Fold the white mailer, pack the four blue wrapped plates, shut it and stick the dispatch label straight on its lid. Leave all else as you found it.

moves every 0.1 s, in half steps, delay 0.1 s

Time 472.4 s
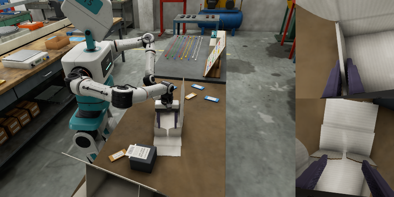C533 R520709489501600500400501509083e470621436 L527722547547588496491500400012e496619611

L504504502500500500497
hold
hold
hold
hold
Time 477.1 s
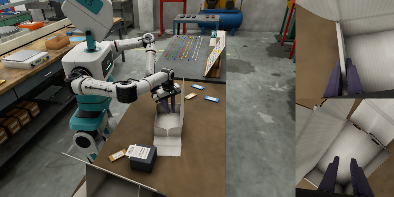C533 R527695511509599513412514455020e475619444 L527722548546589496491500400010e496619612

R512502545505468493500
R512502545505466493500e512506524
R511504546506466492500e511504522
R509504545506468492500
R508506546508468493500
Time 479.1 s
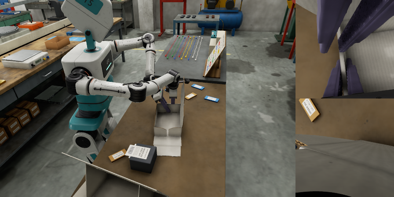C533 R534706551504592538492538408019e483635468 L527722548547588496491500400009e496619612

R499540498
hold
hold
hold
L502502499500500500504
L503504497
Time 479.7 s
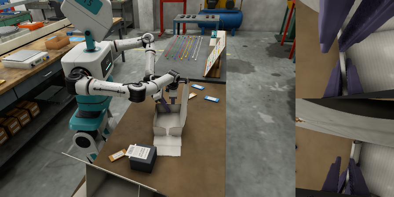C533 R534706551504592539492539408019e483635468 L527722548547588496491500400009e496619612

hold
hold
L503504500502498499500
hold
R499540496
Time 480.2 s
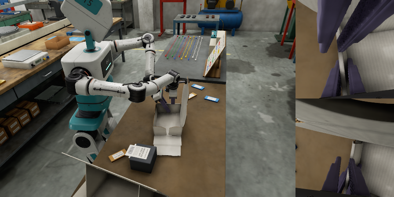C533 R534706551504592539492539408019e483635468 L527722547548588496491500400014e496619611

R500540494
R499542493
hold
R499544493
R499544493496500501500
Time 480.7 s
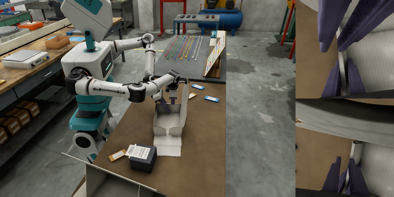C533 R534706551504592539492539408018e483635468 L527722547548588496491500400014e496620611

hold
R499542493
R499534493
R499526496
R500516497
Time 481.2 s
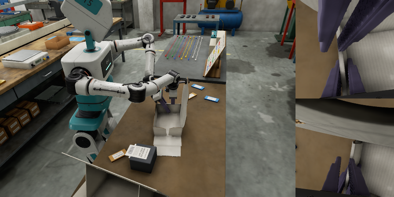C533 R534706551504592538492539408019e483635468 L527723547548588496492500400013e496620611

R499508498
R499506498
hold
hold
hold
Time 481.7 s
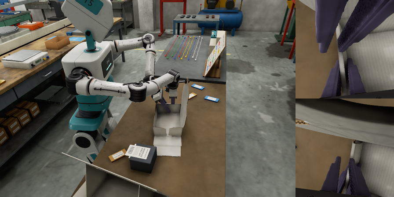C533 R534706551504593538492538408020e483634468 L527723547547588496492500400013e496619611

hold
L503500503
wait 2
L500502500
hold
L500502500500500500495
R500510500
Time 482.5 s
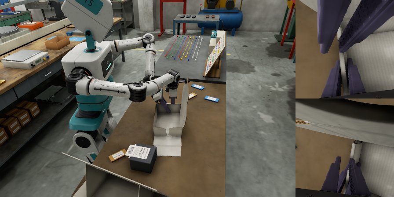C533 R534706551504593538492538408020e483634468 L527722548548588496492500400013e496619612

R500512500
R500514500
R500516500
R500518500
R500520500
R500524500
R500530500
R499534498
R499540498 L500502500501500502505
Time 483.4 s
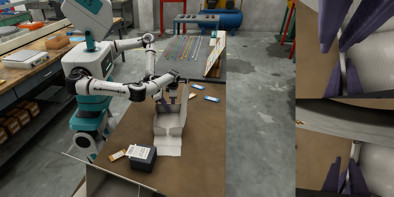C533 R534706551504592538492538408019e483635469 L527722548548588496491500400009e496619612

hold
hold
hold
hold
hold
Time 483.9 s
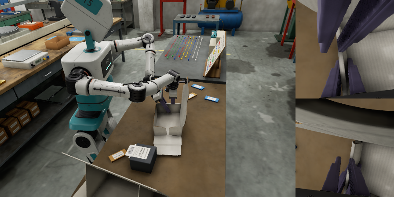C533 R534706551504592538492538408019e483635469 L527722548547588496491500400014e496619612

hold
hold
R499538496
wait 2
R498540494
R499540493
R499542493
R498544491
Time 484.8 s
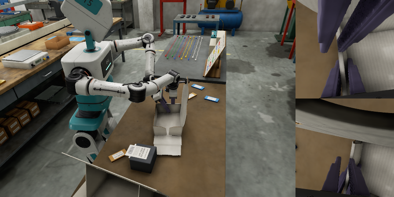C533 R534706551504592539492539408018e483635469 L527722548547588496491500400014e496619612

R499546490
hold
R498548491
R498546491
R499538493
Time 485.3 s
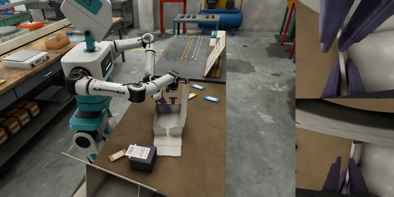C533 R534706550504592539492539408018e483635468 L527722548547588496491500400014e496619611

R499528496
R500516497
R499508498
R499506498
hold
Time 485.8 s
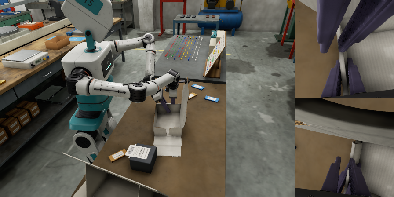C533 R534706551504593538492538408020e483635468 L527723548547588496491500400014e496619612

hold
R499484498 L501502502500500500493
R498464494498500501480
R494460468497500500500
R486472438493500501500 L498500501
R483480422493500501500e487472442 L499500508
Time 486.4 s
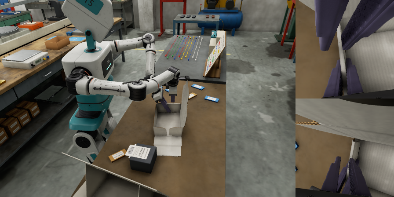C533 R533699546504593536492536407020e482630462 L527723548547588496491500400009e496619612

R482486421491500502500 L500500521
R483490422491500502500 L500502537
R483494422491500502500 L499502545e491506548
R482498421491500502500 L500500540e489514549
R482502421491500502500 L501500528500500500540e492510533
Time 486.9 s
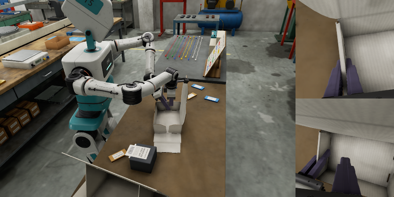C533 R528696523503596528492528404000e476625446 L527723556547588496491500400008e494620622

R483506419490500503500 L500500516500500500540e494508518
R485508421491498502500 L501500504500498500540e498504507
R483508422491498502500 L500500500500500500540e500502497
R485506421490500501500 L500500500502500499540
R485510421490500501500 L498504501500500500540
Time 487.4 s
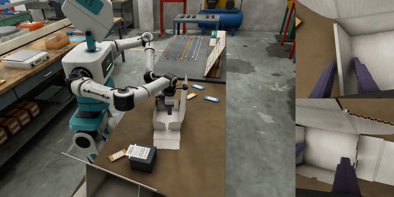C533 R524697501502598520492520402000e469623433 L527722559547588496491500400049e493621624

R483510419491500502500 L500502500500500500540
R485512421491500502500 L500500500500500500540
R484518424491500502500 L500500500500500500540
R486526425491500502500 L501500502500500500540
R487532427490500501500 L502502499501500502533
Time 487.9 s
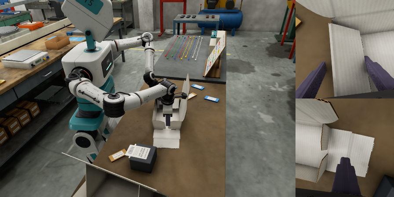C533 R520701479501599512492512401000e460625424 L527723559547588496491500400105e493621625

R488540431490500501500 L502502487502500514500
R491548437490500501500 L502502475504500526500
R494556441490500501500 L500502469503500531500
R494558447490500501500e492510494 L498502467503500531500
R496546459493500501500 L501502467503500531500
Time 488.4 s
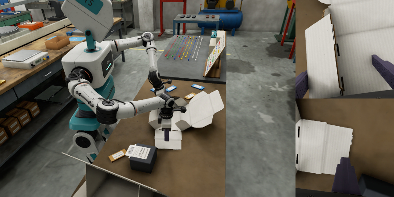C533 R517714461500600503492503400000e455628420 L528723554529596498491500400128e495619617

R498532473496500501500 L500502469503500531500
R498518486 L498500470503500531500
L496504471502500530500
L497522481502500517500
L499540493
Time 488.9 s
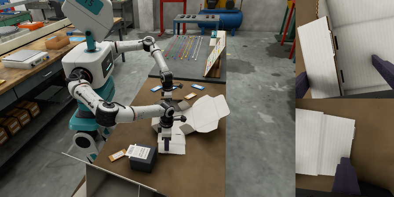C533 R517720456500600500492500400000e455630420 L528724545501600500491500400128e497626606

L500530500
hold
hold
hold
hold
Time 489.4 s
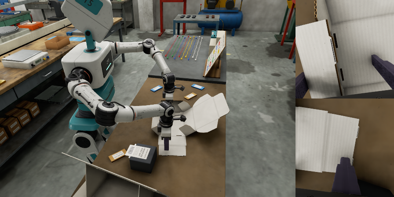C533 R517720456500600500492500400000e455630420 L527726545500600498491498400127e497627607

hold
R504502499
hold
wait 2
R503482500500516500500 L500498503
R502464499500530500500 L500474503
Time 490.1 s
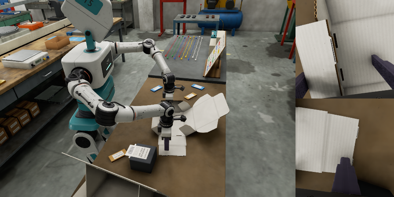C533 R517718456500600500487500401000e455629419 L527726545500600498491498400128e497627607

R502456499500536500500 L500452500
R499456498500536500500 L498438501e498458504
R498458501500534500500 L501424502e497450505
R500460506500534500500 L501410502
R498462510498536501500 L499404498
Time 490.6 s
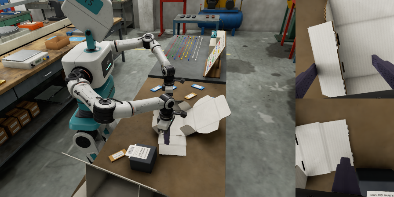C533 R517706456500600500455500411000e453624418 L527707545501600500491500400128e496615609

R496466514500536500540 L502410490498498501476
R496472520501534502540 L510438462
R495474522501534502540 L518468432501500502500
R497476527500534500540 L520498416
R493480532500534500540 L519522421
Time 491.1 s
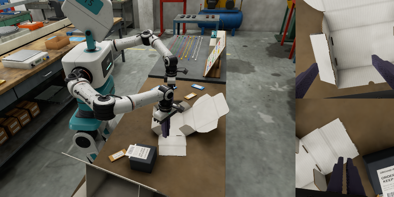C533 R516698462500600500427500431030e455621419 L531693532499600500492500400106e496612597

R493484538500534500540 L514554451
R493486541500534500536 L507582483
R494486542500536500500 L504596499
R493486541501536502500 L501592502e501544492
R491486542501534502500e516486515 L500574500e499534490
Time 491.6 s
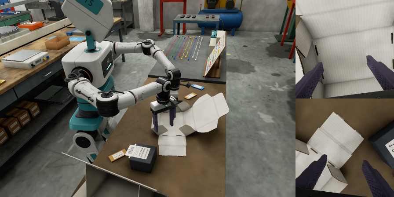C533 R514694473500600500408500460084e458619422 L532714526499600500492500400104e496624588

R493488541500534500500 L501554502
R493490541500534500500 L501544502
R491494542500534500500 L501538502
R492494543500536500500 L502536499
R494494542500534500500 L500534500
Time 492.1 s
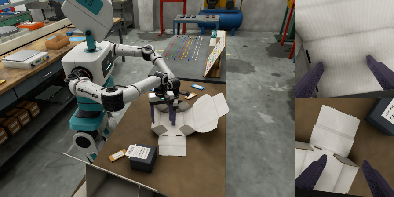C533 R511691485500600500400500493084e463616428 L533726526500600500492500400103e496631586

R495498534501526502500 L500528503
R498502523501520502500 L500528503
R503502510
hold
hold
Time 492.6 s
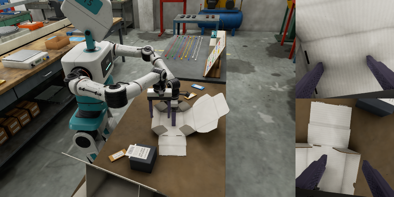C533 R510690490500600500400500508084e466616430 L533726526500600500492500400103e496632585

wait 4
R504504499
hold
R504502499
hold
R503508500
R496536498
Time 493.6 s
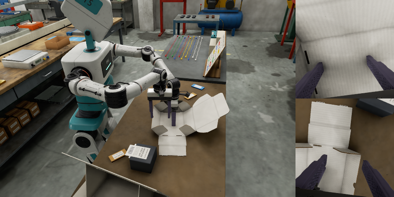C533 R510691490500600500400500508084e466616430 L533726526500600500492500400103e496632585

R492568497500498500500
R496578498
R504572499e504528502
R524544498e510512512
R541518496
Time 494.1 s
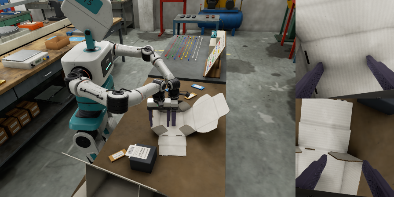C533 R511708489500600500400500507084e467623431 L533726526500600500492500400103e496632585

R549502495
R550500497
R551506495
R549512495
R539514496
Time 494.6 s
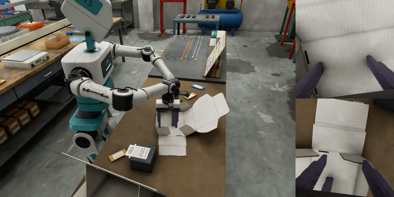C533 R523708489499600500400499507085e472625437 L533726526500600500492500400103e496632586

R527514498
R523514499
R521516497
R517520496
R510522497 L500522503502500499492
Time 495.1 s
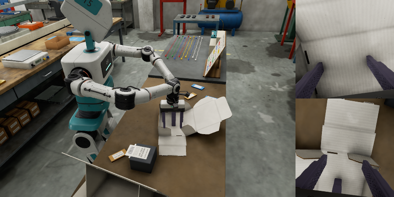C533 R528708489501600500400501507084e473626440 L533726526501600499492500400103e496632585

L495490507500500494500
L492450509499498490500
L491418508498498486500
L481414506500500487500e499418530
L465428499500500487500e494424521
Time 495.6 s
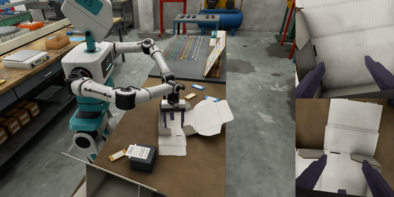C533 R529708489503600500400503507084e473625440 L529711528511599499492500400095e497617594

L445446492500498487532e492438512
L430472483500498487500e492458497
L428494478500498487500e492470481
L439510478501500489500
L459514483499500493500
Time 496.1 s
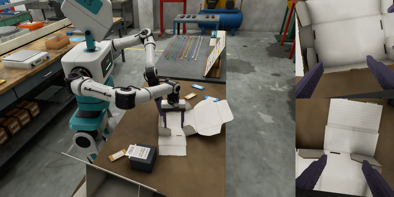C533 R529708489503600500400503507084e473625440 L512704523525597498494500400125e494606592

L481510490
L497506497
L502504499501500502500
hold
hold
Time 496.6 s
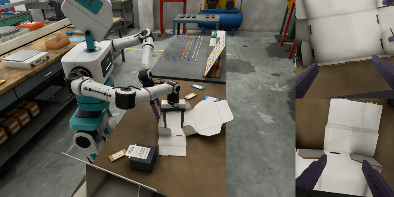C533 R529708489503600500400503507084e473625440 L509705522526596498494500400127e494606590

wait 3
L506504498
hold
hold
L502502499
hold
hold
R497524497
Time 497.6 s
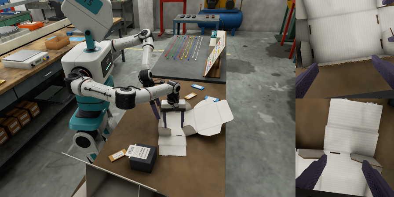C533 R529708489503600500400503507084e473625440 L509705522526596498494500400127e494606590

R500526497
R500528497
R500530497
R499530496
hold
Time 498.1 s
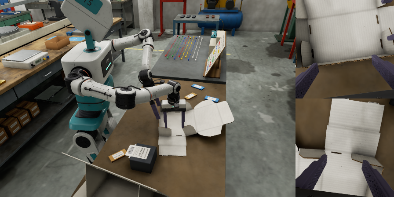C533 R531708489504600500400504507084e473625440 L509705522526596498494500400127e494606590

hold
hold
L504514499
L504526499
L507532499
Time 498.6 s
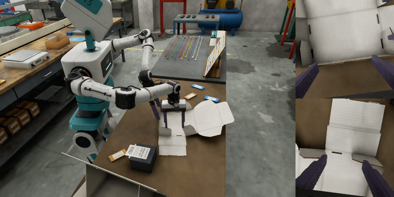C533 R531708489504600500400504507084e473625440 L509708522526597498494500400127e495608589

L511528498
L507528499
R493524495
R493490495
R498452494
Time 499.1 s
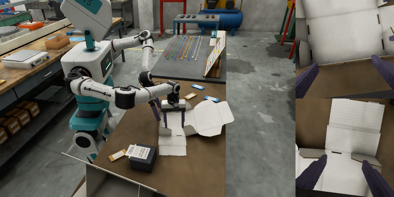C533 R529708488503600499400503507084e473625440 L510708522527596498494500400127e495608589

R529436496
R557450496
R580476495
R588496492
R577502492
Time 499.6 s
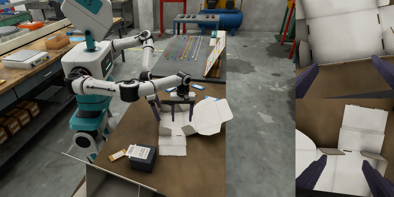C533 R545696488499600500400499507084e479622453 L510708522527596498494500400127e495608589

R556500491
R532500494
hold
hold
hold
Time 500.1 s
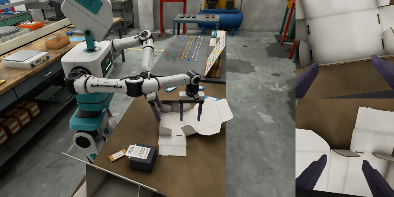C533 R552696487500600500400500507084e482624461 L510708522527596498494500400127e495608589

hold
hold
R505506496
hold
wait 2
R496538498500500500516
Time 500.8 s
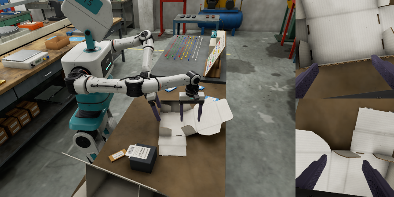C533 R552696487500600500400500507084e482624461 L510708522527596498494500400127e495608589

R490572501
R492584499
R494574500
R486542502
R473506502501500502496
